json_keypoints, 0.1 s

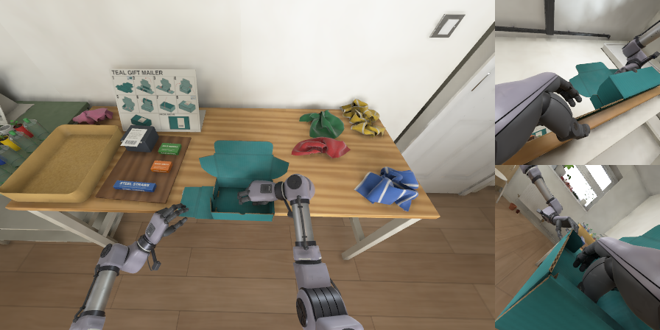R 587 -5 847, 18 41 -89, -2 91 42, 40, tips 16 22 123, 23 76 125, 5 77 126, -11 40 66, -27 37 60. L 542 243 831, 66 -67 -34, -31 17 -94, 45, tips 15 -17 124, 23 -77 125, 5 -77 125, -11 -41 66, -27 -37 59. Base. Head 0 52. Camera 236 0 1529, 62 0 -79, 0 -100 0
{"right": {"points": [565.1, -54.4, 954.5, 587.6, -32.2, 834.9, 586.6, 22.3, 860.0], "thumb": [16.1, 21.8, 123.2], "index": [23.2, 76.3, 125.0], "middle": [5.0, 77.4, 125.6], "ring": [-11.3, 39.9, 65.9], "little": [-27.0, 37.4, 59.5]}, "left": {"points": [462.6, 323.4, 872.3, 531.7, 248.7, 800.7, 552.0, 237.5, 861.8], "thumb": [14.9, -16.7, 124.4], "index": [23.2, -77.1, 125.5], "middle": [5.0, -77.0, 125.2], "ring": [-11.3, -40.5, 66.4], "little": [-27.0, -37.3, 59.1]}, "base": [0.0, 0.0, 0.000], "head": [-0.001, 0.907]}

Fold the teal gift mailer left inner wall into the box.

{"right": {"points": [561.9, -56.8, 942.1, 583.2, -46.2, 816.7, 582.1, 32.4, 853.1], "thumb": [17.1, -5.2, 123.2], "index": [22.8, 76.5, 125.0], "middle": [5.0, 77.3, 125.7], "ring": [-11.7, 40.4, 65.6], "little": [-27.5, 38.1, 59.0]}, "left": {"points": [470.3, 319.1, 897.3, 538.8, 243.8, 825.8, 560.9, 234.5, 886.8], "thumb": [14.8, -16.5, 124.4], "index": [23.1, -77.2, 125.5], "middle": [5.0, -77.4, 125.5], "ring": [-11.4, -40.5, 66.5], "little": [-27.2, -37.2, 59.1]}}
